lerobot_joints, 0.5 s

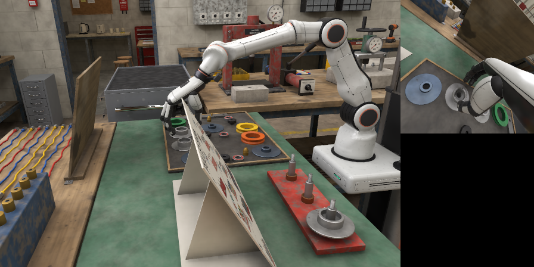R joints 2 22 82 -12 46 -12, 767 -4 82, -2 0 -100, 100 -3 -2, 63, tips 21 24 176, 34 109 178, 9 109 178, -14 57 94, -30 55 84. Torso joints 347. Base. Camera 854 1090 501, -12 -92 -37, -99 14 -3
{"j1.pos": 2.1, "j2.pos": 22.2, "j3.pos": 82.2, "j4.pos": -11.8, "j5.pos": 46.1, "j6.pos": -12.3, "grip.pos": 47, "thumb_x.pos": 21.4, "thumb_y.pos": 24.2, "thumb_z.pos": 176.5, "index_x.pos": 33.8, "index_y.pos": 108.9, "index_z.pos": 178.1, "middle_x.pos": 8.6, "middle_y.pos": 109.2, "middle_z.pos": 178.2, "ring_x.pos": -14.3, "ring_y.pos": 57.5, "ring_z.pos": 93.7, "little_x.pos": -30.1, "little_y.pos": 55.4, "little_z.pos": 84.3, "t1.pos": 347.5, "forward.pos": 0.0, "left.pos": 0.0, "turn_left.pos": 0.0}

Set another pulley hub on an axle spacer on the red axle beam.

{"j1.pos": 2.4, "j2.pos": 22.7, "j3.pos": 83.0, "j4.pos": -11.2, "j5.pos": 44.1, "j6.pos": -12.0, "grip.pos": 46, "thumb_x.pos": 21.6, "thumb_y.pos": 23.9, "thumb_z.pos": 176.5, "index_x.pos": 33.8, "index_y.pos": 108.5, "index_z.pos": 178.0, "middle_x.pos": 8.6, "middle_y.pos": 109.2, "middle_z.pos": 178.2, "ring_x.pos": -14.3, "ring_y.pos": 57.6, "ring_z.pos": 93.9, "little_x.pos": -30.1, "little_y.pos": 55.9, "little_z.pos": 83.9, "t1.pos": 347.5, "forward.pos": 0.2, "left.pos": 0.0, "turn_left.pos": 0.0}
